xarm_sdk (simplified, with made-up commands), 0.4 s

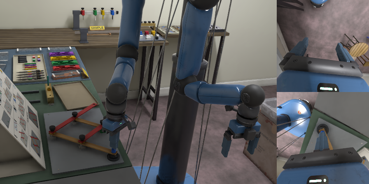R 400 177 871, 0 0 -100, 93 36 0, 0. L 80 498 938, 0 0 -100, -94 34 0, 94. Base. Camera 925 1015 1604, -53 -72 -45, -82 56 7
right.set_servo_cartesian([399.7, 177.0, 871.0, 179.9, 0.3, 111.0])
right.set_gripper_position(0)
left.set_servo_cartesian([80.3, 498.4, 938.1, 180.0, 0.0, -110.1])
left.set_gripper_position(850)
base.move(0.0, 0.0, 0.0)

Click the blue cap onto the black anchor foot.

right.set_servo_cartesian([399.8, 177.2, 867.1, 179.9, 0.3, 111.0])
right.set_gripper_position(3)
left.set_servo_cartesian([80.1, 498.4, 938.1, 180.0, 0.0, -110.1])
base.move(0.1, 0.1, 0.0)
